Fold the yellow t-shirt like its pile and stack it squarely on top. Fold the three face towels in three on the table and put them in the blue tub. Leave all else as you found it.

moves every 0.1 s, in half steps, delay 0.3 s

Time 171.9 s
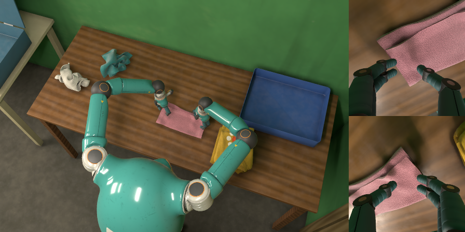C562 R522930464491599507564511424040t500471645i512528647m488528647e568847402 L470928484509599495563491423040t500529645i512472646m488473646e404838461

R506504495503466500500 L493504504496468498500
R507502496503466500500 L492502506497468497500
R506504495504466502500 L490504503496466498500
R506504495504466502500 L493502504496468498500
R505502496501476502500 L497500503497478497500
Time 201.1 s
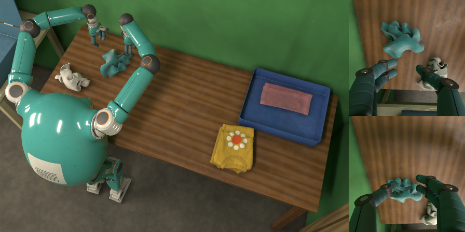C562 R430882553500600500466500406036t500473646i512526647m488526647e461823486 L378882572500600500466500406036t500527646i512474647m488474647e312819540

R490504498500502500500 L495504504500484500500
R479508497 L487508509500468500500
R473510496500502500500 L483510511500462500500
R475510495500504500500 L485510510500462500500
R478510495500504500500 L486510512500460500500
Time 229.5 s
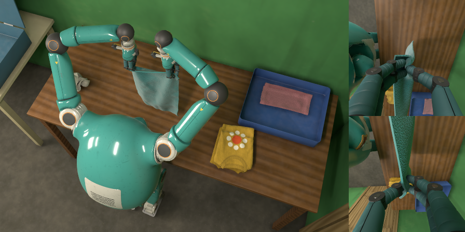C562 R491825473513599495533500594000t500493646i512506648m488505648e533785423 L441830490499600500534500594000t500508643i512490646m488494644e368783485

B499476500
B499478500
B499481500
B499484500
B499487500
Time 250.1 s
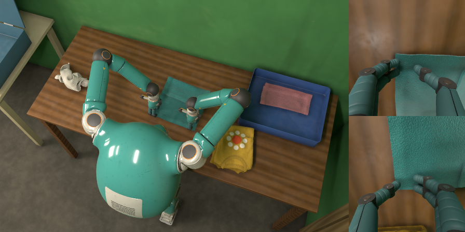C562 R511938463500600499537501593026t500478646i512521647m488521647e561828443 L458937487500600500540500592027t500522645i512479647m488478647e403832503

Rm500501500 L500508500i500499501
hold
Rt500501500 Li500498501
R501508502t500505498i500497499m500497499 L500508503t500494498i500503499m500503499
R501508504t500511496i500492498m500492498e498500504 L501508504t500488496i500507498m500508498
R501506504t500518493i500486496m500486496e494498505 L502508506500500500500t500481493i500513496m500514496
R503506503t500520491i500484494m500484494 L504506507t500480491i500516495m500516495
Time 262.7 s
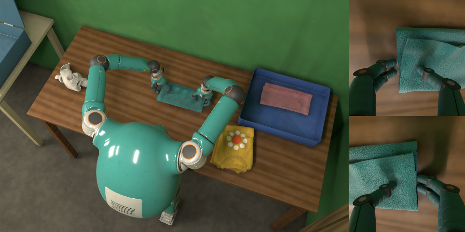C562 R525939501485599505593516467040t500471645i512528646m488528646e556830448 L466937521515599495593484467040t500529645i512472646m488472646e395846504

Rt500502500i500498500m500498500 Lt500498500i500502501m500502501
R498504501498500501500t500506499i500496500m500496500 L503508500499500498500t500493498i500504499m500504499
R496504501500500503500t500514496i500490498m500490498 L504508499497500497500t500485496i500510498m500510498
R496504501501500504500t500522493i500484496m500484496 L506508498499500496500t500477492i500517495m500517495
R497504503501500504500t500524491i500482495m500483495 L504506499499500496500t500478491i500517495m500517495
R498502501501500504500t500520493i500485496m500486496 L500504500499500496500t500481493i500514496m500514496
R500502500501500504500i500488497m500490497 L497504503497500497500i500509498m500509498
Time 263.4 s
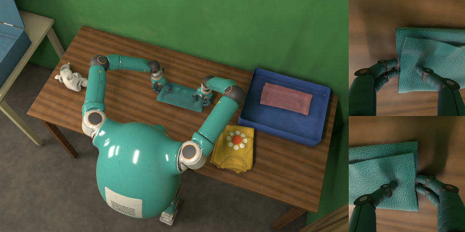C562 R524939501485599505593516467032t500475645i512524646m488524646e556830448 L467937521516599495593483467031t500524644i512476645m488476645e395846504

R502504499501500504500t500513496i500492498m500492498 L497504503497500497500t500486496
R502504499501500504500 L497504500498498494500t500485495i500508498m500509498
R502504499501500507500m500493498 L497504500498498494500i500509497m500509497
R499504498501500507500t500515494i500490497m500490497 L498506501498500494500t500484493i500511496m500511496
R497504500502500509500t500517493i500488496m500488496 L500506500496500493500t500483492i500512496m500512495
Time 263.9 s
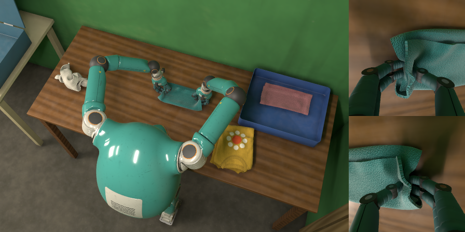C562 R523939502480598507592521468008t500486642i512512644m488512643e558832447 L469938520520598493592479467008t500513642i512488643m488488644e394848504

R497504500502500509500t500517492i500487495 L500504500496500493500
R498506501504500507500t500518491i500487495m500487495 L502504499498500494500m500512495
R498506501502500506500i500487495 L502504499498500494500t500483492
Li500513495m500513495
hold
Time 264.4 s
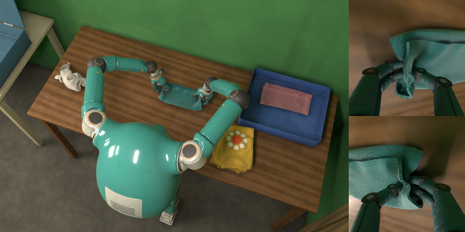C562 R522939502473596509590528468007t500488643i512511644m488512644e561834444 L469938520527596491590471468006t500511642i512488644m488488644e391849504

Rm500487495
Lt500483492
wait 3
Li500514495
hold
hold
Lt500482491
Lm500514495
hold
hold
R497488500 L502490499m500514494
R497472500e497474497 L502474499
R496460501t500518491i500487495 L504462499
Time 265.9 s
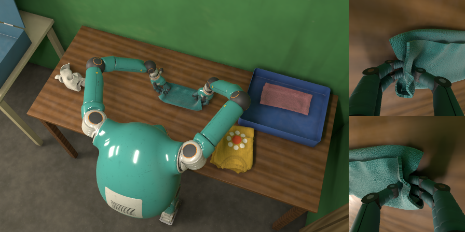C562 R522939502471595510590531468007t500488643i512511644m488512644e562835444 L469938520530595490590469468006t500511643i512488644m488488645e390850504

R496456501m500486495 L503458500i500515495
R500448503 L503450503
R504440507500500503500 L504440507
R505434509t500519491i500486494m500486494 L503432510499502498500t500481491i500515494
R504434507500500503500 L502434512497500497500m500514494
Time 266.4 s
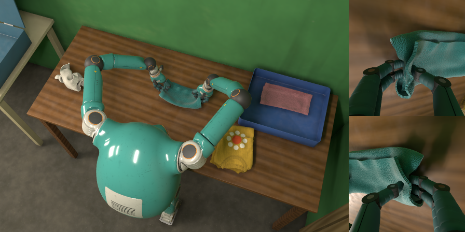C562 R521930502471595510590531468006t500488643i512511644m488512645e562829442 L470929520530595490590469468006t500511643i512488645m488489645e389846504

R502434509 L502434512t500481490m500515494e495466497
R502436509500500503500 L503436510499500498500t500480490
R503434510m500485494 L503434510499502498500
R502438509501500502500e500474487 L503438510i500516493
R501462504501498502500e498480491 L502462506499500498500
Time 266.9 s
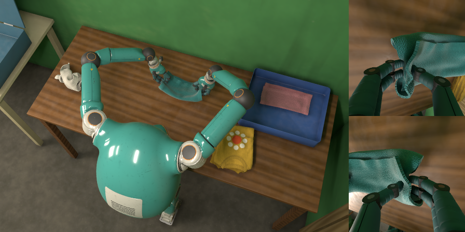C562 R522912505469595511589533468006t500488643i512511645m488512645e564821438 L471911523531594489589467469005t500511644i512488645m488489645e387838503

R501488502t500520490 Lm500516493
hold
hold
Ri500485494
hold
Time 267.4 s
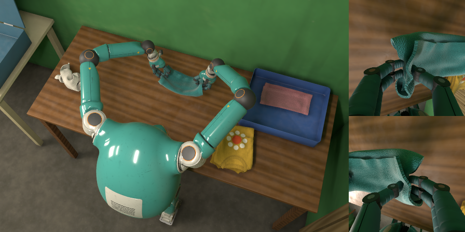C562 R523902506468594511589534469006t500488644i512511645m488512645e564816435 L471901524532594488589466468005t500511644i512488645m488489645e386833502

hold
B500499500
L500500500 B500497500
B500494499
Rm500484493 B500490499
B501486499
B501483498
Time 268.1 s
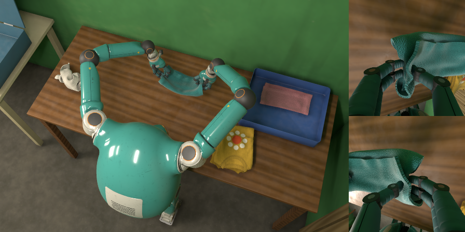C562 R523902506468594511589534469006t500488644i512511645m488512645e564816435 L472901524532594488589466468005t500511644i512488645m488489645e387833502

B501480498
B500477498
B500474497
B501472497
B501469497
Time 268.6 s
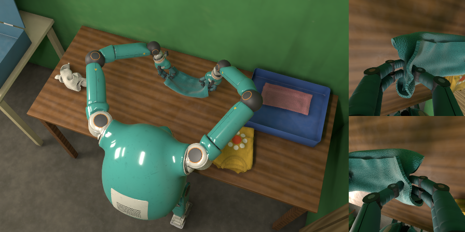C562 R532902503468594511589534468006t500488644i512511645m488512645e575816431 L481901521532594488588466468005t500511644i512488645m488489645e397833500

B501467497
B501465496
B501464496
B501463496
B501462496
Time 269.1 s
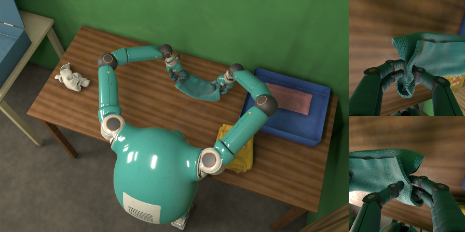C562 R547902497468594511588534467006t500488644i512511645m488512645e587816426 L496901516532594488588466467005t500511644i512488645m488489645e411833496

B501461496
B501460496
B502460496
B502461496
B501462496
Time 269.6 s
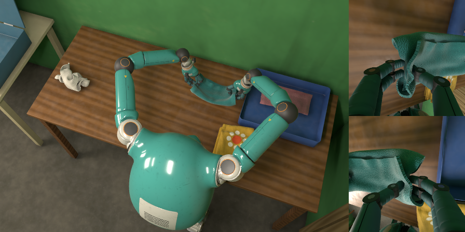C562 R568902489468594512588534466006t500488644i512511645m488512645e607816417 L517901509532594487588466466005t500511644i512488645m488489645e432833490

B501463496
B501464497
B501465497
B501467497
B501470497
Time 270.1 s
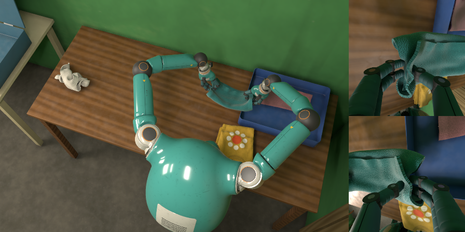C562 R590902481468594512587534465006t500488644i512511645m488512645e627816408 L539901502531594487587466464005t500511644i512488645m488489645e453833484

R499500498500502500500 B501472497
R497500500 B501474497
B500477497
B500481498
B501484499
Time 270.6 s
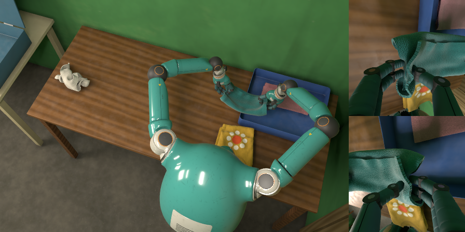C562 R607902474469594513587534463006t500488644i512511645m488512645e644816401 L557901495531594487587466463005t500511644i512488645m488489645e470833478

B501487499
B500490499
B500494499
hold
hold
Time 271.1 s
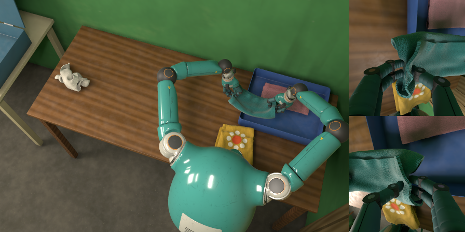C562 R617902470469594513586534463006t500488644i512511645m488512645e654816396 L567901491531594486586466463005t500511644i512488645m488489645e481833475

hold
hold
hold
hold
R536502493500498500500 L535502489500498500500
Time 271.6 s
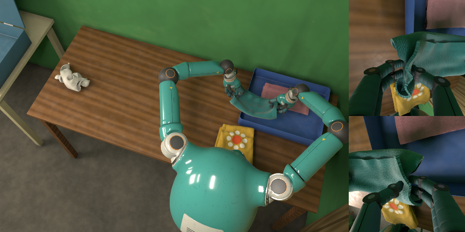C562 R618902469469594513586534462006t500488644i512511645m488512645e655816396 L568901491531594486586466463005t500511644i512488645m488489645e482833475

R572504483499496498500 L570504477501496502500
R592504479499496498500 L588504470503496503500
R591504480499496498500 L586502471501496502500
R587504481500496497500 L582502473501496502500
R584504481500496497500e519510473 L582504473501496502500
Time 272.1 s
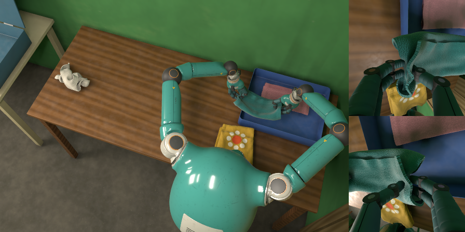C562 R626903467469594513587533463006t500488644i512511645m488512645e658818393 L575902488531594487587466464005t500511644i512488645m488489645e489833475

R587502481500496497500e516510479 L583502471501496502500
R584508481499494498500e513514484 L579508472501496502500
R558526488499496498500 L555526482501496502500
R529546497499500496500 L529544494503498503500
R514556501498500494500 L514556498501500504500
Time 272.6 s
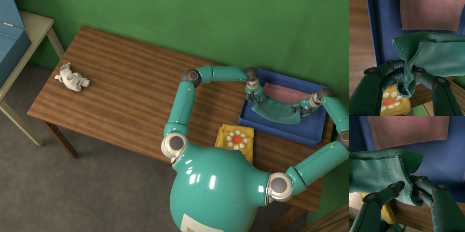C562 R650904462471595511589531467006t500488644i512511645m488512645e664822385 L598902481529595489589469467005t500511644i512488645m488489645e510834472

R513552502498500494500 L513550497
R508532501 L509532498501500502500
R503512497
R500500500 L499500498
hold
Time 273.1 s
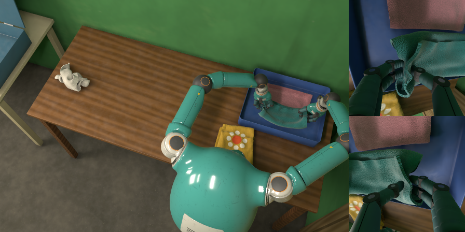C562 R659915460474596509590528468006t500488644i512511645m488512645e665828387 L607913479526596490590472468005t500511644i512488645m488489646e522841469

hold
hold
hold
hold
R500504500 L500504500
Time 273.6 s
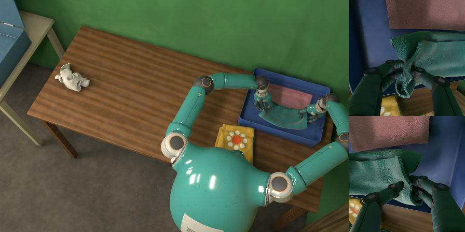C562 R660916460474596509591527468006t500488644i512511645m488512645e665829388 L608915479526596491591472468005t500511644i512488645m488489646e523842469

R499522498 L499524498
R499544496 L499544496
R499556496 L499554496
R500554497 L500552497e507522496
R500546497 L497548497
R502538499 L497538500
